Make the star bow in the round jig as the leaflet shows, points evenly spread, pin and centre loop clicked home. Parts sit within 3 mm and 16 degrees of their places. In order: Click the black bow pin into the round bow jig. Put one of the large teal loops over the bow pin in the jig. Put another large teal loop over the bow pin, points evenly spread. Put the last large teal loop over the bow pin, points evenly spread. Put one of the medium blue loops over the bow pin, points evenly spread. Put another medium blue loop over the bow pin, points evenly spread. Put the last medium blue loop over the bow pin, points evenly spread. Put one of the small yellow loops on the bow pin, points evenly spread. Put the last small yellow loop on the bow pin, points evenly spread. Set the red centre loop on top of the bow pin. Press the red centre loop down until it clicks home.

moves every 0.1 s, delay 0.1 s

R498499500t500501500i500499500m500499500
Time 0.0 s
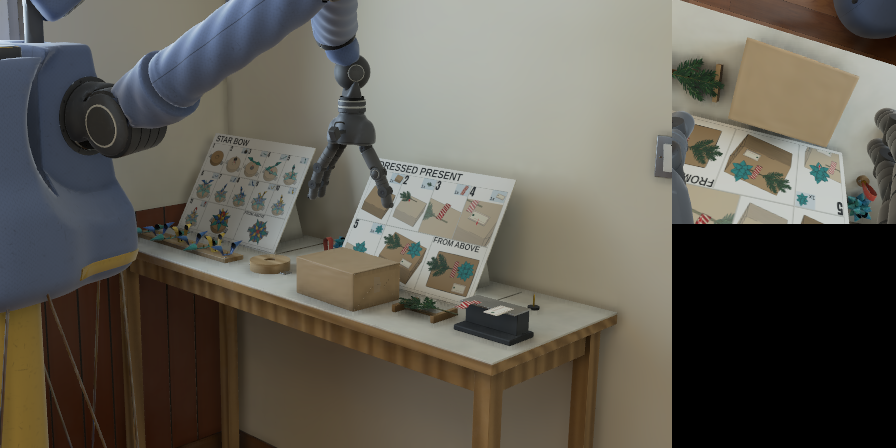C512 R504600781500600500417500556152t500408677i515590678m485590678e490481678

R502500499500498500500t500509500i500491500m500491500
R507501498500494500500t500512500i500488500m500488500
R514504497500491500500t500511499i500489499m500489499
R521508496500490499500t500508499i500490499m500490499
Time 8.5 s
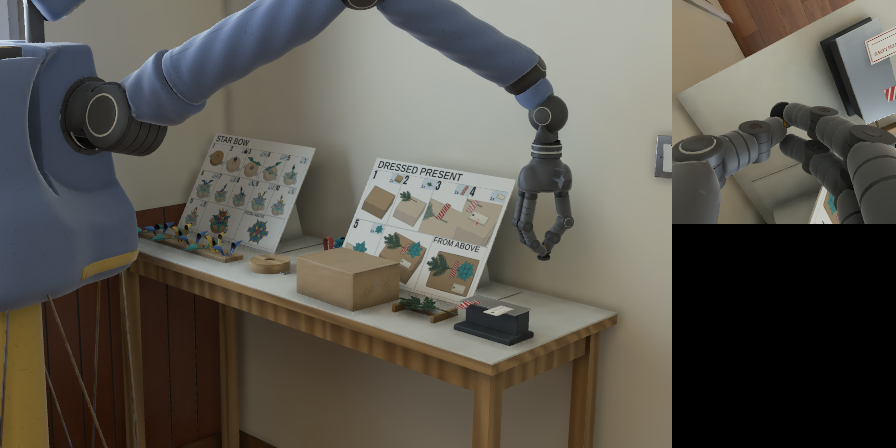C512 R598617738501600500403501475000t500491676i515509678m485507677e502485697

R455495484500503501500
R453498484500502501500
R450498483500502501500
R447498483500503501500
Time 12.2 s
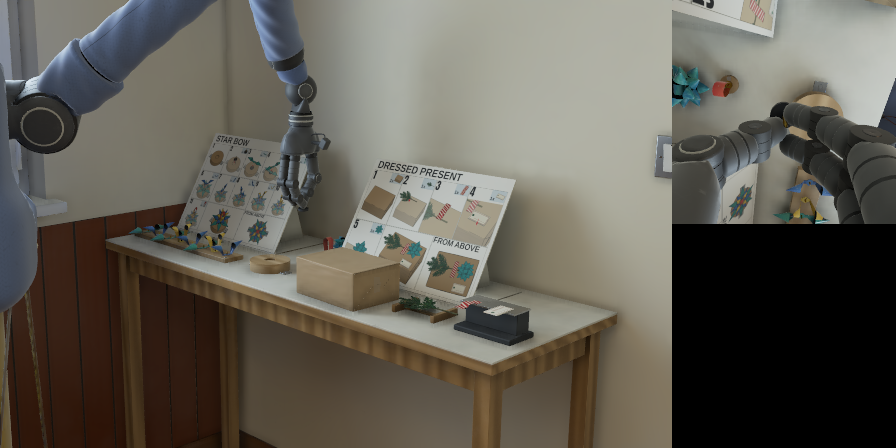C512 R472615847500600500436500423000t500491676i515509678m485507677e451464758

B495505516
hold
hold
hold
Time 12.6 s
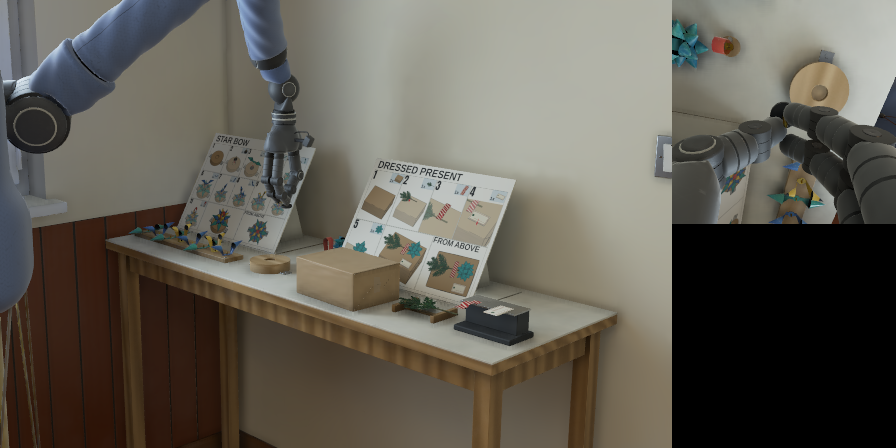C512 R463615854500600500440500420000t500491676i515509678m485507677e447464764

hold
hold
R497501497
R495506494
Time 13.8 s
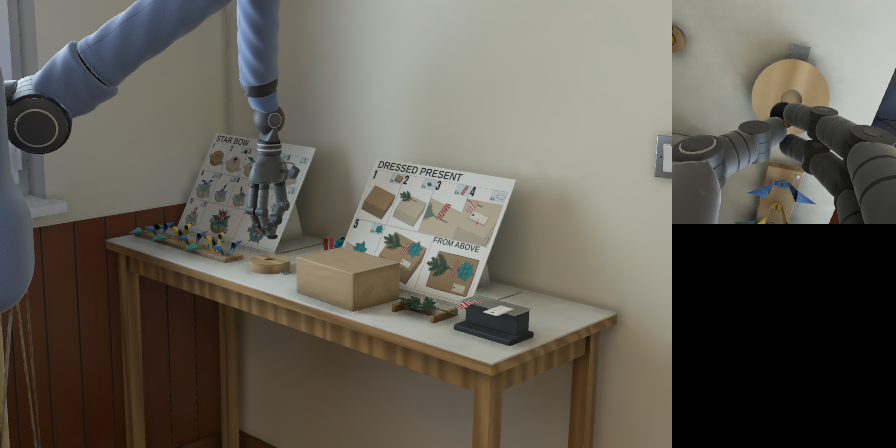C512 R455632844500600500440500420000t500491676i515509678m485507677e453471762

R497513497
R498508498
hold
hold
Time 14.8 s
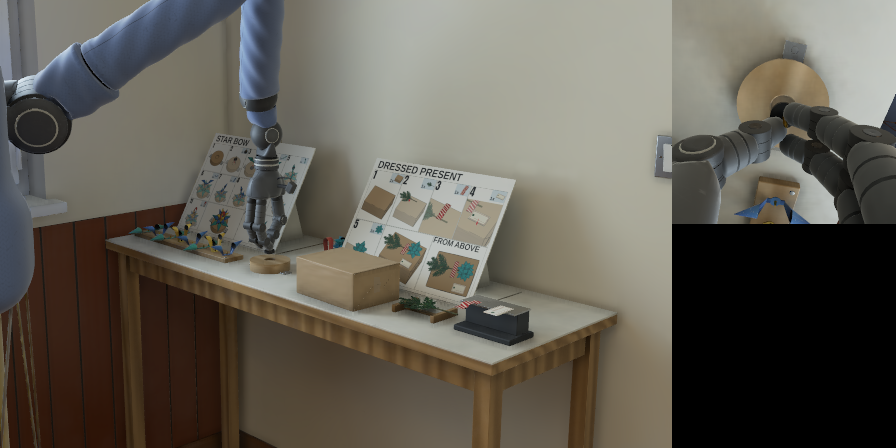C512 R453641843500600500440500420000t500491676i515509678m485507677e456476765

hold
hold
R499499499
R500501499499500500500
R500503498
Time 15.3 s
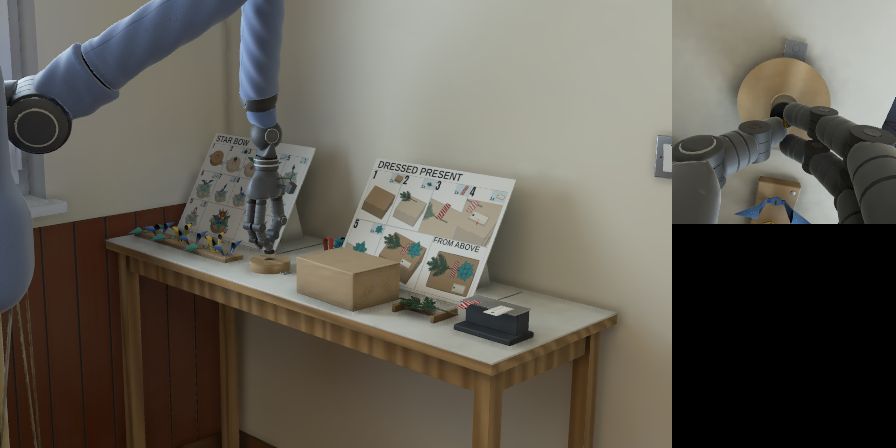C512 R453641843500600500440500420000t500491676i515509678m485507677e456476765

R500505498499500500500
R500506499
R500506499
R499505499
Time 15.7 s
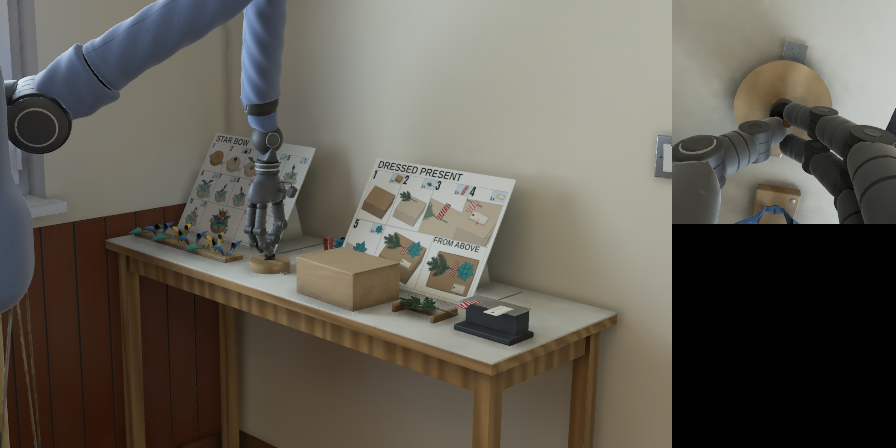C512 R454644843500600498440498420000t500491676i515509678m485507677e457478767

R499504499
R499504499
R499505499
R499506499
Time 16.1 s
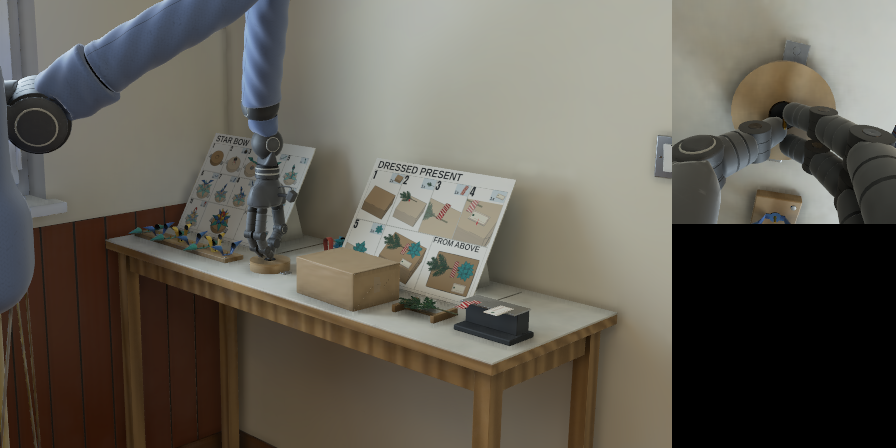C512 R454647843500600498440499420000t500491676i515508678m485507677e458479768

R499509499
R499511499500500500500
R499513499
R499513498
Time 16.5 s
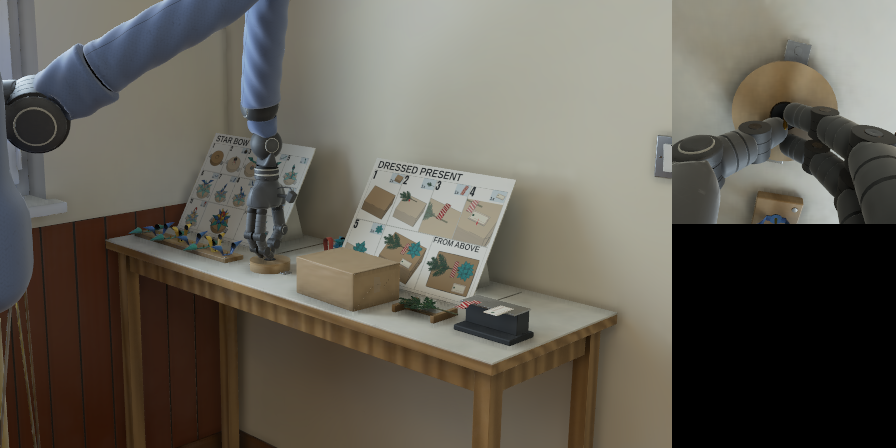C512 R454647843501600498440499420000t500491675i515509677m485507677e459480769

hold
R499509498
R499504498
R499501498
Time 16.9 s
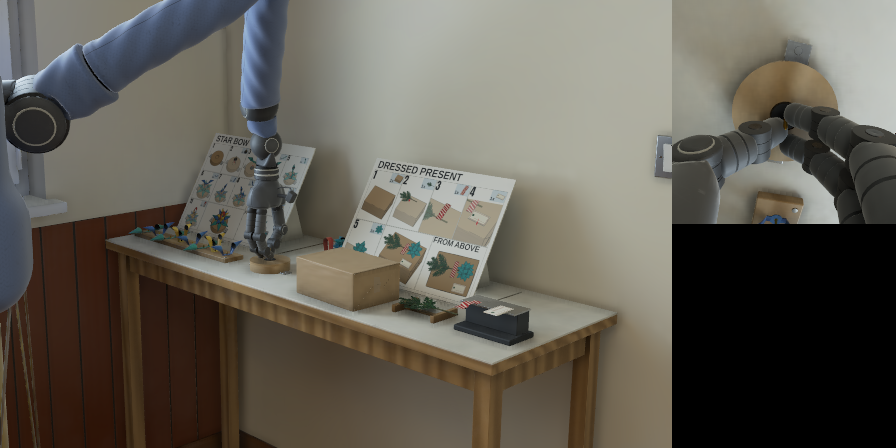C512 R454647843501600498440499420000t500492675i515509677m485507677e459480769

R499497498
R499495498
R499494498
R499494498
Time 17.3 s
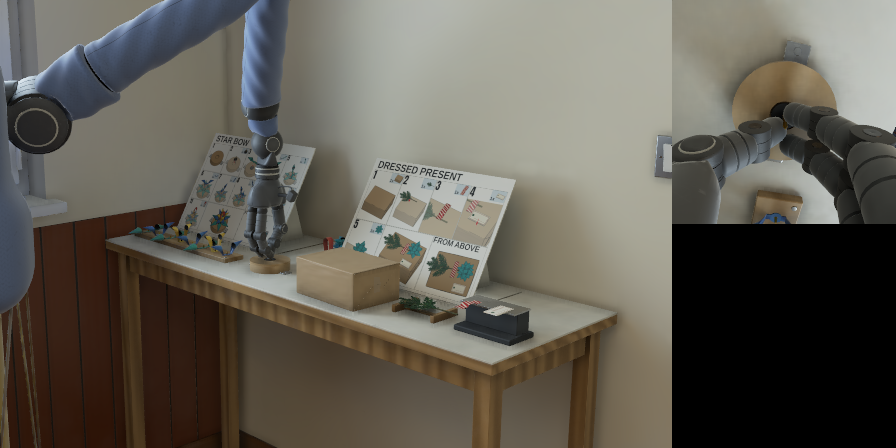C512 R454647843500600498440499420000t500491676i515509678m485507677e458479768

R499494499t500503499
hold
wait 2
R499497498t500501500i500499500
R499495498t500499500i500499500
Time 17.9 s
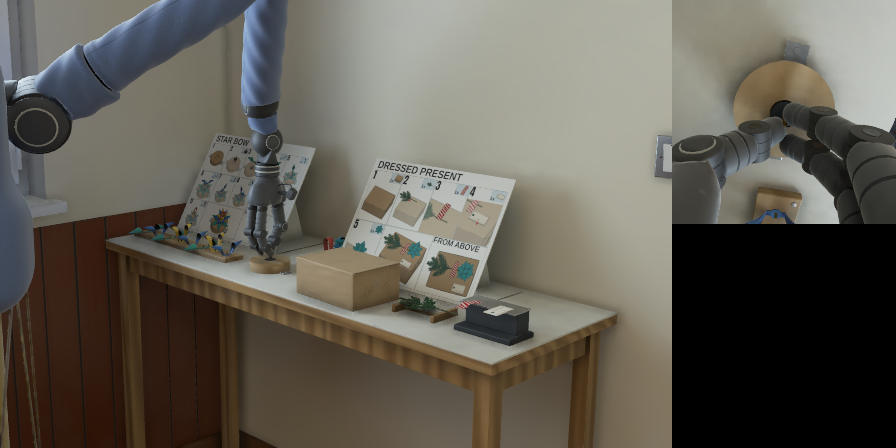C512 R454645843500600498440499420000t500490676i515508678m485507677e458479768

R499492499t500499500i500502500m500502500
R499489499t500498499i500503500m500503500
R499484499t500497500i500505500m500505500
R498480500t500491500i500510500m500510501
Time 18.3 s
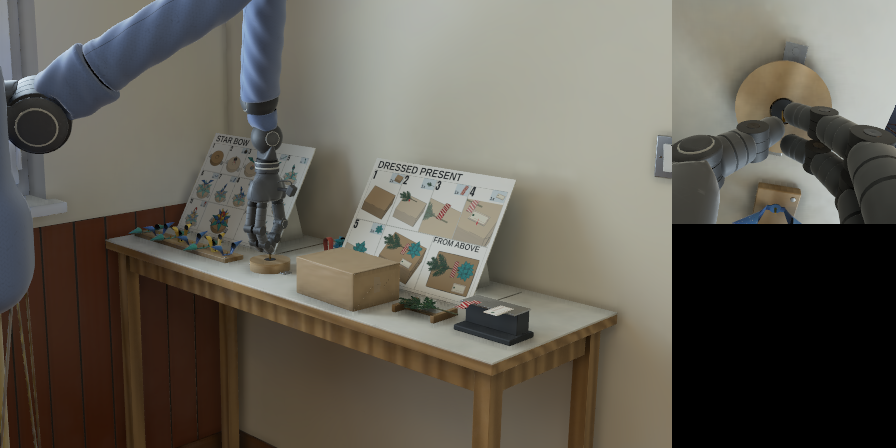C512 R454643843500600498440499420000t500489677i515510678m485508677e457477767

R491479504t500489500i500511500m500512501
R482481509502501499500
R471488515503502497500
R462495521504503496500
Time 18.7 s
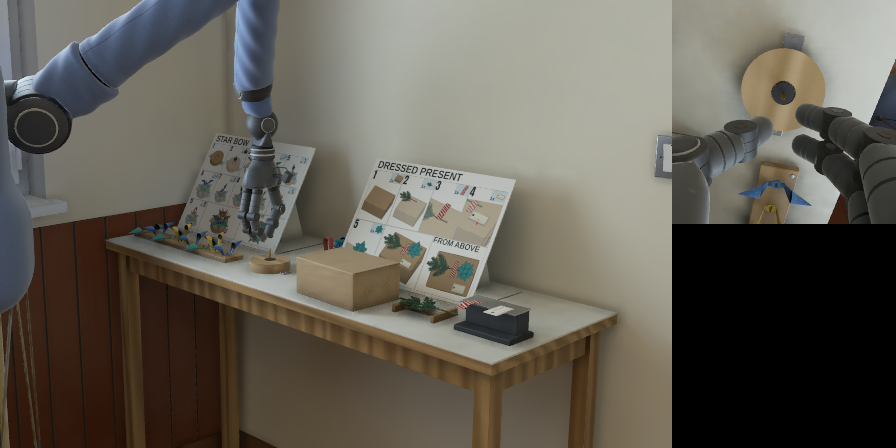C512 R451635844501600499440500420017t500479677i515519678m485518678e454472764

R454499525505503496500m500501500
R450500528506504496500e508515530
R448499529506504496500
R448499528506504495500
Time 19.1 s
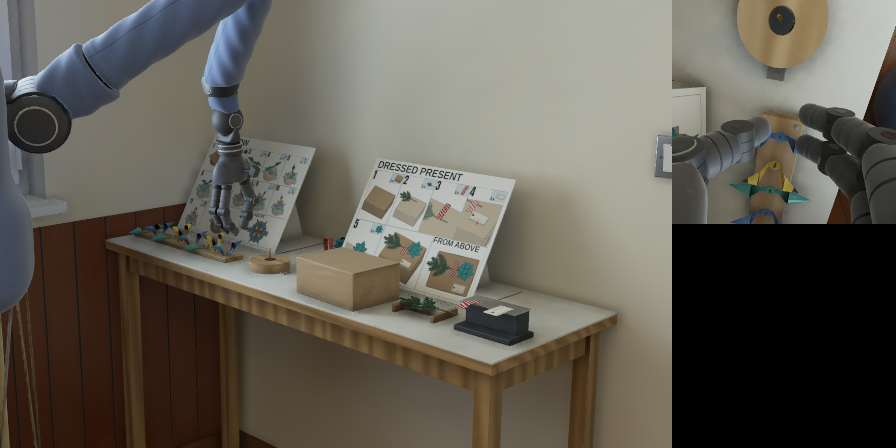C512 R431633856508599507436510424023t500477677i515522678m485522678e456476774

R455499524506503496500
R464499519505503497500e507523532
R470500516505503497500e506524531
R472504514505502497500e506527533
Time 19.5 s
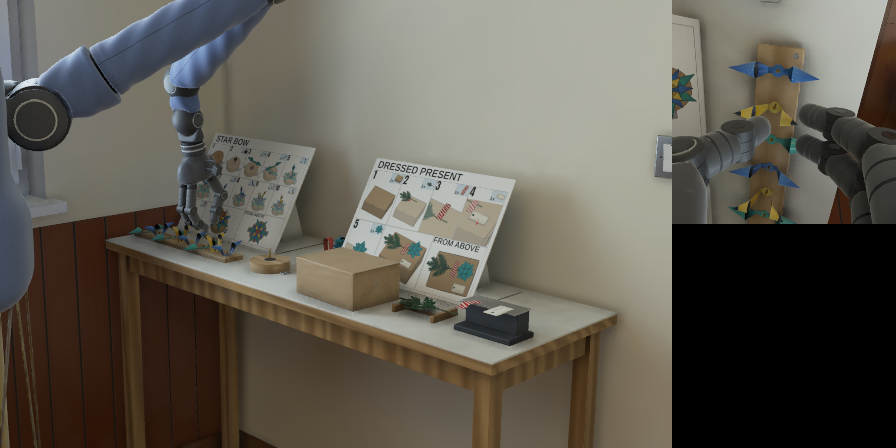C512 R412633867515598514433520429023t500477677i515522678m485522678e458484791

R475507512504502497500e510535532
R483512509503502498500e509535526
R490517505503501499500e504526520
R494516502502501499500e503517514
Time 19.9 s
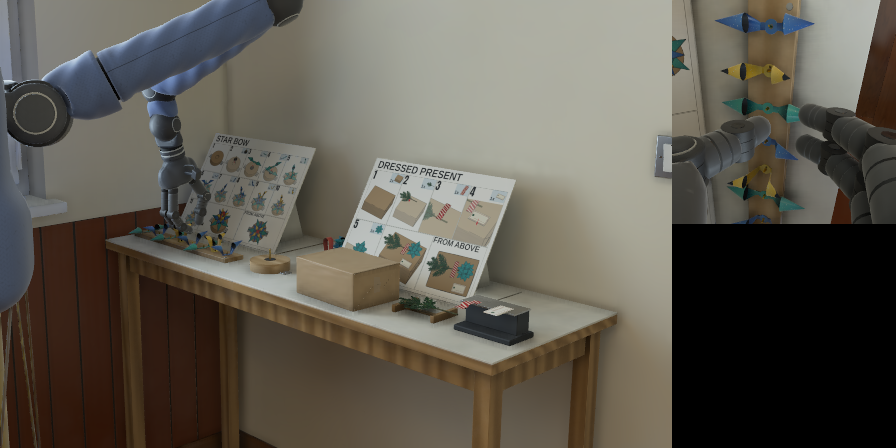C512 R402637873520596519431527433023t500477677i515522678m485522678e460496806

R497510500
R498505499
hold
hold
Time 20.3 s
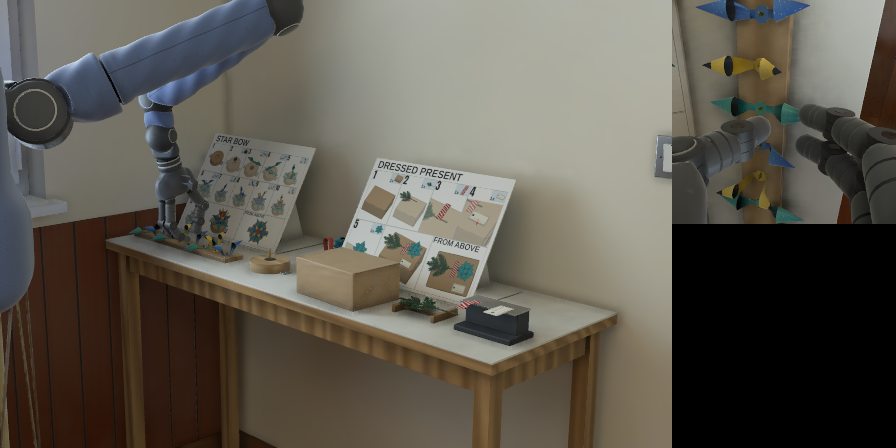C512 R401643874521596520431529434023t500477677i515522678m485522678e460500811

R500501499500499500500
R500505499
R500509499
R501512499500499500500
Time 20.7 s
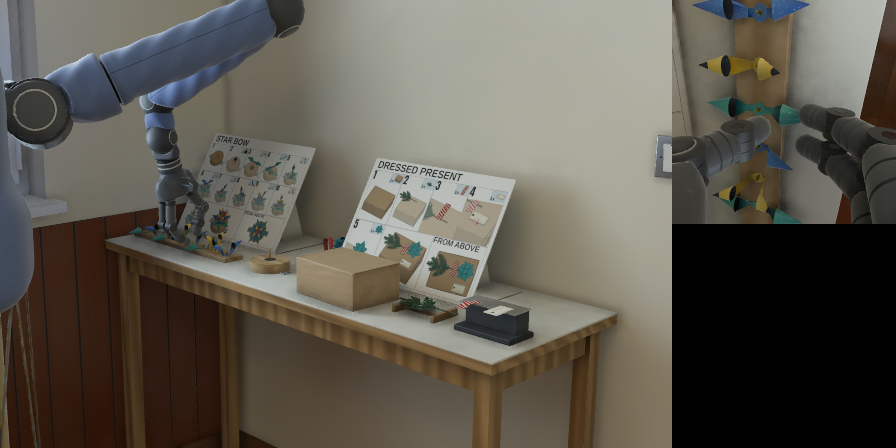C512 R401644874520596520432529433023t500477677i515522678m485522678e461501811

R502511500
R502509501
R502505502
R501502502
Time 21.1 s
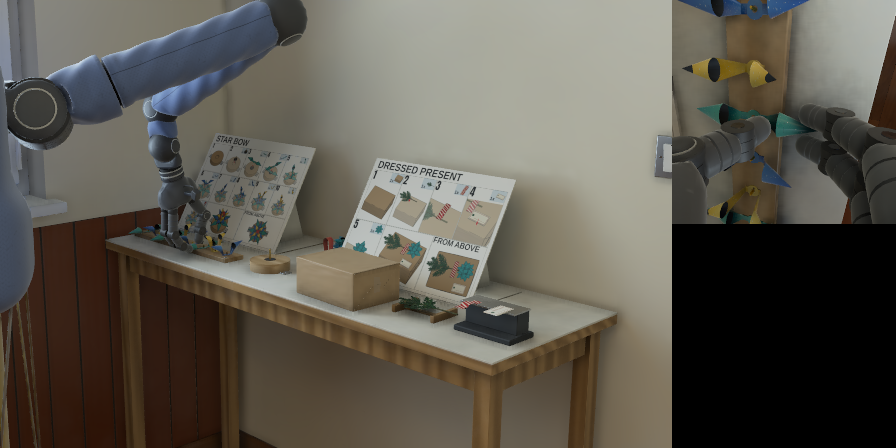C512 R402650875520596520432528432023t500477677i515522678m485522678e462506813

hold
hold
hold
Rt500505500i500494500m500495500
hold
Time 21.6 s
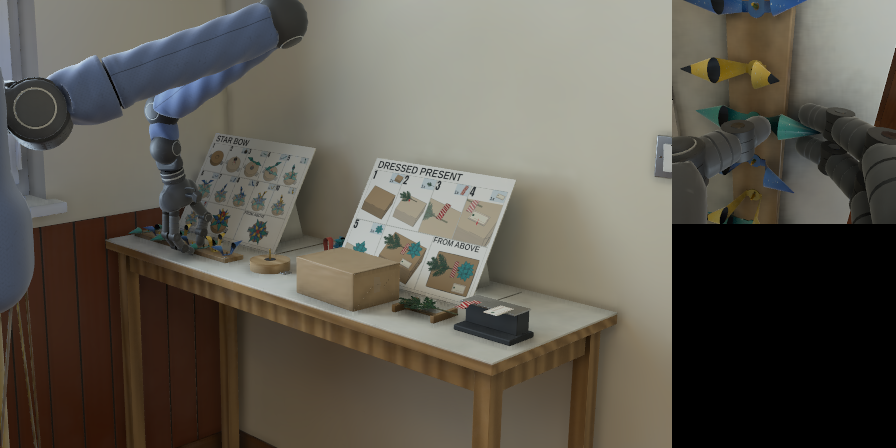C512 R403651875520596520432529432023t500477677i515522678m485522678e462507813

Rt500505500i500494500m500495500
Rt500505500i500494500m500494500
Rt500502500i500498499m500498499
Ri500499499
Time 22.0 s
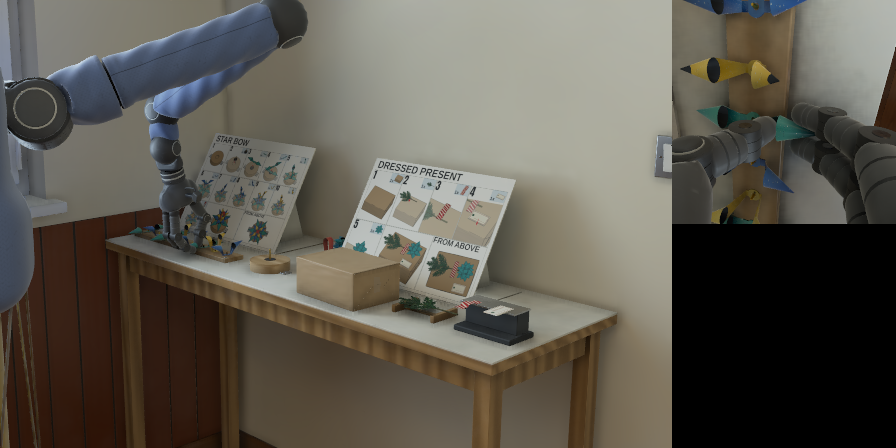C512 R403651875520596520432529432010t500483677i515515679m485516679e462507813

R499497499t500500499
R499495499
R499491499
R499487499
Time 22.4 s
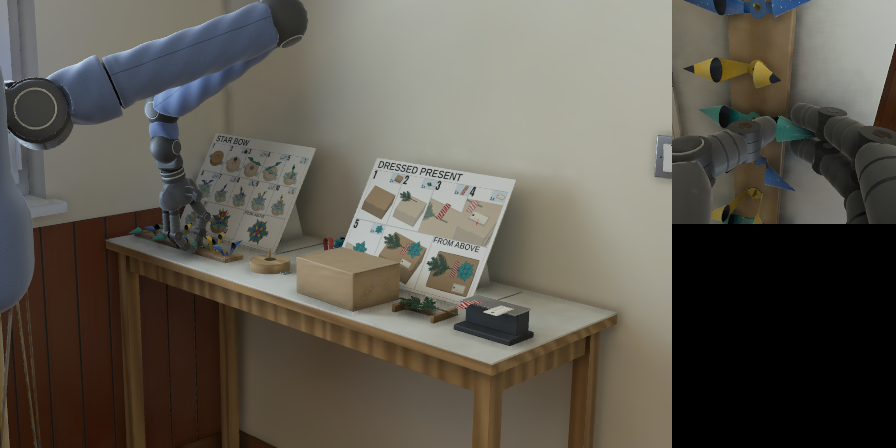C512 R403650875520596520432529432011t500483676i515515678m485516678e462506812

R499483499
R499480499
R501476497500503500500
R505473495500507500500
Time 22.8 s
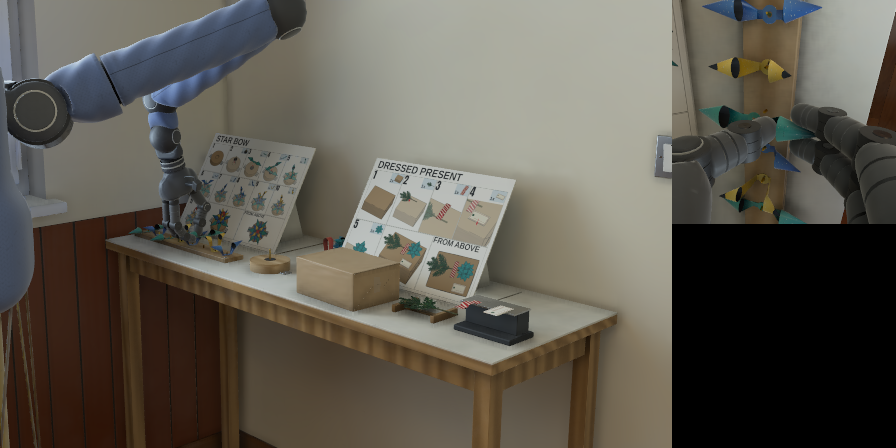C512 R403642875520596520432529433011t500482676i515515678m485516678e462502809

R513475492500512500500
R523482486500518499500
R530489482500522499500e500487479
R533495480500524500500e501489477
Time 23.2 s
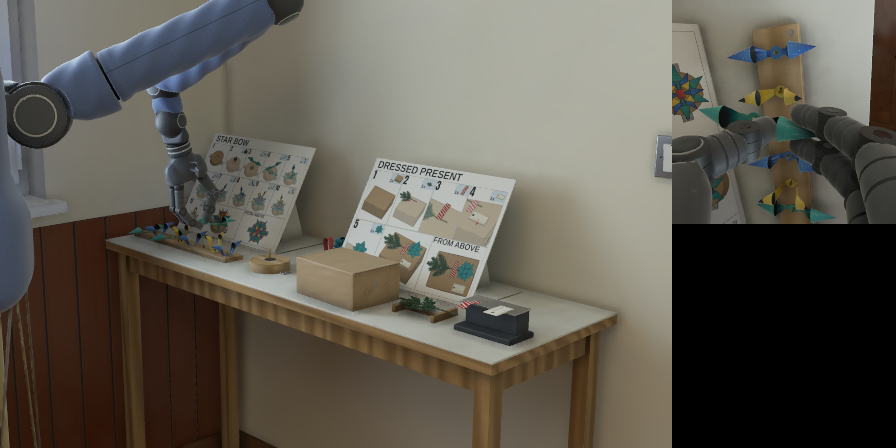C512 R411633871524596516419529449011t500482676i515515678m485516678e461494801

R535497479499526500500
R535498478499528500500
R534499479500529499500
R532499480499530499500
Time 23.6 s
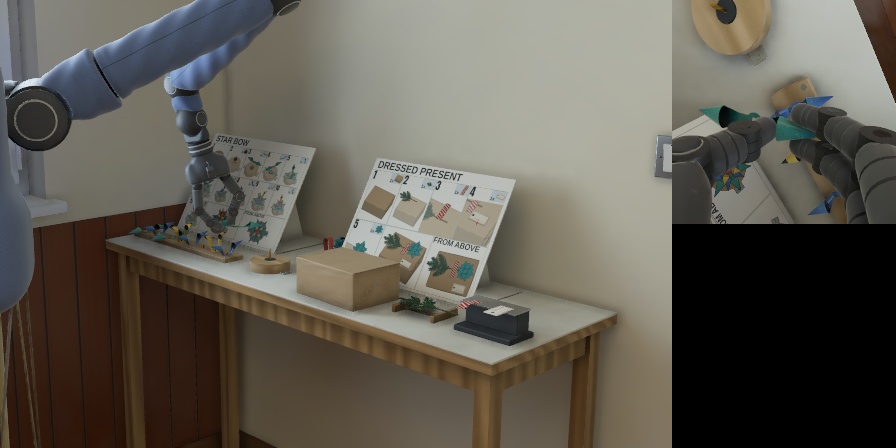C512 R426633861528596505405528486011t500482676i515515678m485516678e461489791

R530498482499530500500
R528498484500530500500
R525498485500528499500
R522498487499526499500
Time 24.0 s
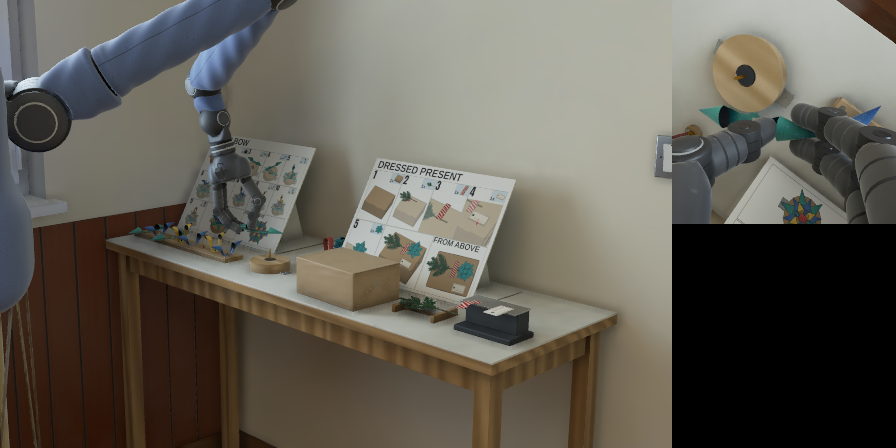C512 R440633854527596492409528529011t500482676i515515678m485516678e460486785

R518500488499525500500
R515502490500523500500
R511505493500518499500
R506507496500513499500
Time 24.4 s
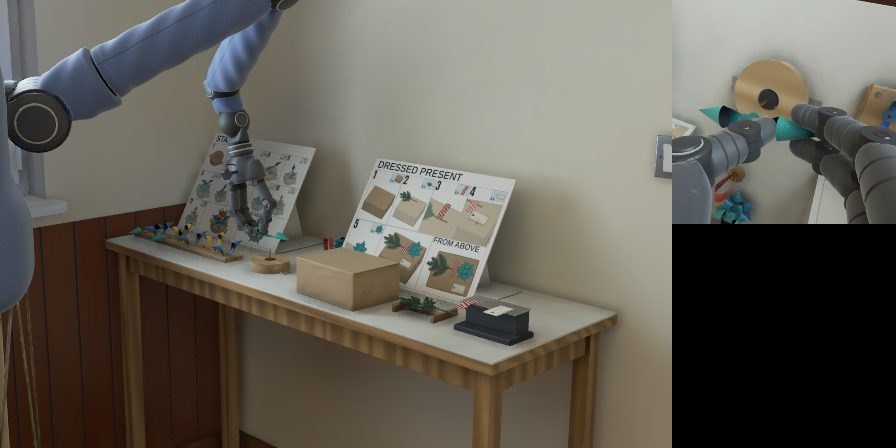C512 R448634849522596483425528560011t500482676i515515678m485516678e461486782

R502508498500509500500e503508507
R500506499
R499502499
hold
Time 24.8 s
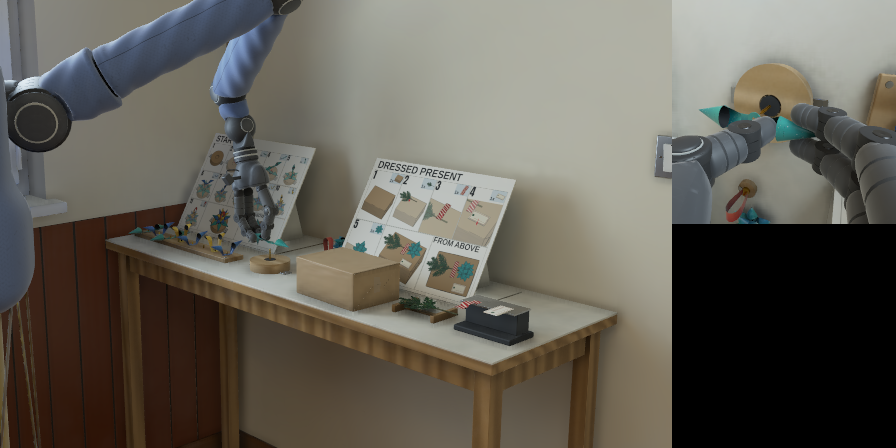C512 R449637848520596480432528568011t500482676i515515678m485516678e462488784

hold
hold
R499500499498500499500e498501511
R498501500497500498500e495498520
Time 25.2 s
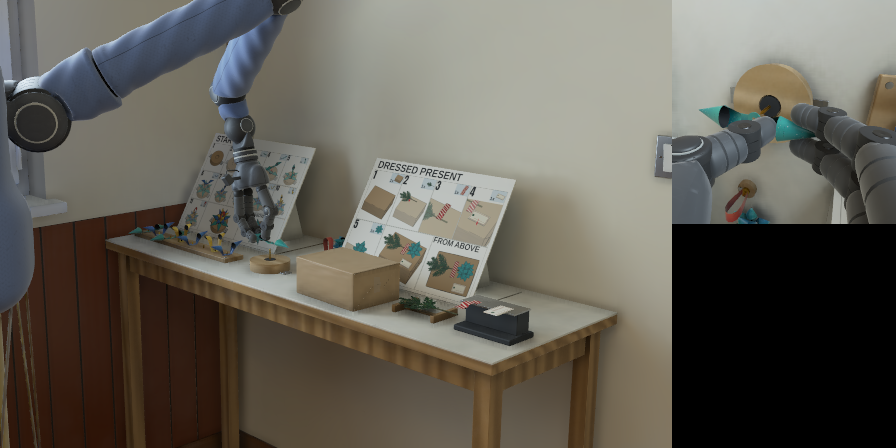C512 R449637848520596480432528568011t500482676i515515678m485516678e462488784

R498503500496500497500e494498524
R498504500497500497500e495500522
R498506499498500499500e498504515
R499507499
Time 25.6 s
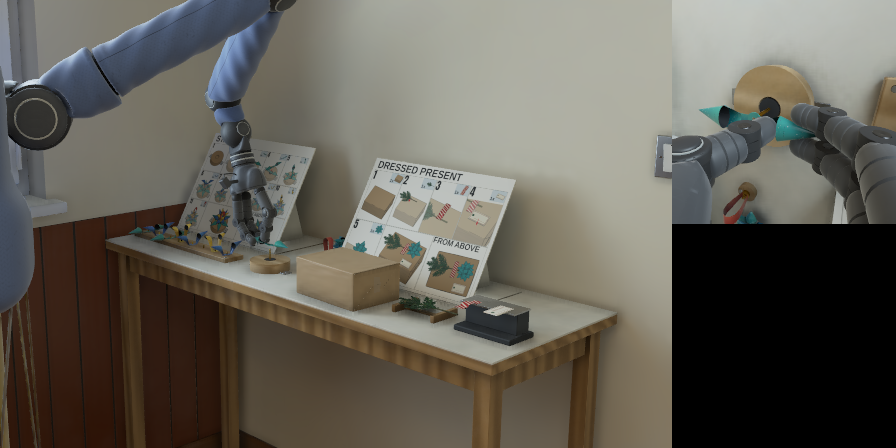C512 R448639849524594475433535566011t500482676i515515678m485516678e459487793

R499509499
R499510499
R499508499
R499504499
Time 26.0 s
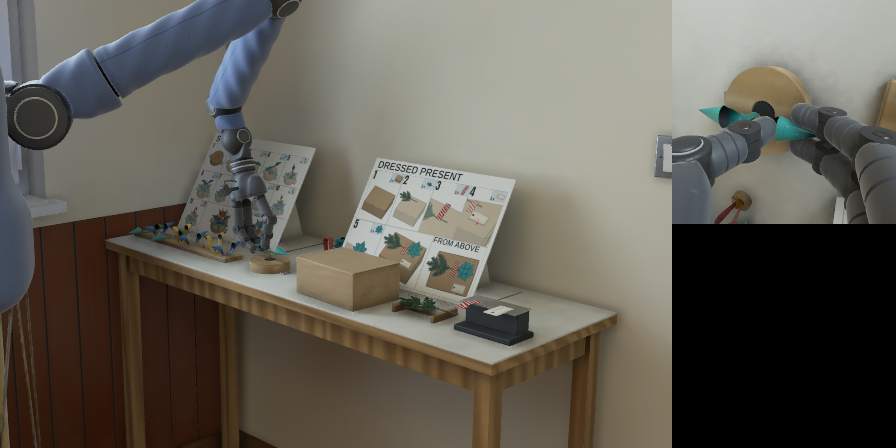C512 R449644848523594474433535566011t500482676i515515678m485516678e460490796

R499501499
hold
hold
R498499500t500499500
Rt500497500i500503500m500503500
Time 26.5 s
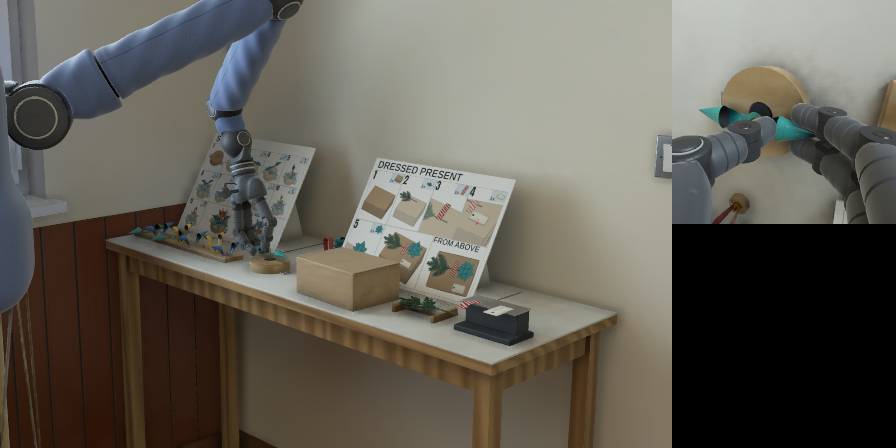C512 R448645848523594475433535566011t500482676i515515678m485516678e461491796

R498497501t500495500i500506500m500505500
R497496501i500507500m500506500
R497494500
R499492499i500502500
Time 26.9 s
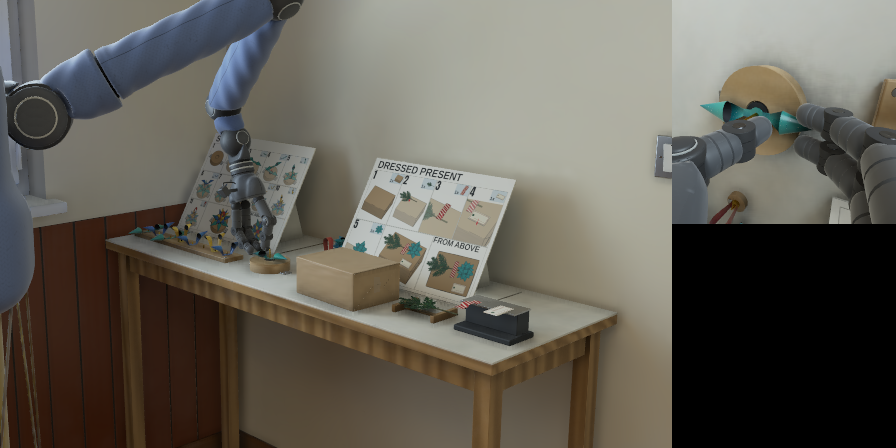C512 R448645849523594475433535566021t500478676i515521678m485521677e461491797

R500487499
R499483499
R497479500
R493478503
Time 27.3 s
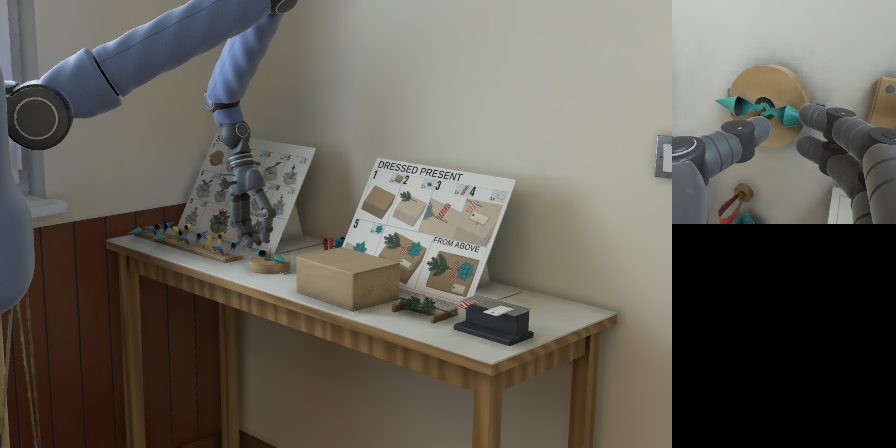C512 R447639849523594475433534566023t500477676i515522678m485522678e459488795

R484484510500497500500
R474491518500493500500
R467497522500488500500e495506528
R463499524500483500500e492504532
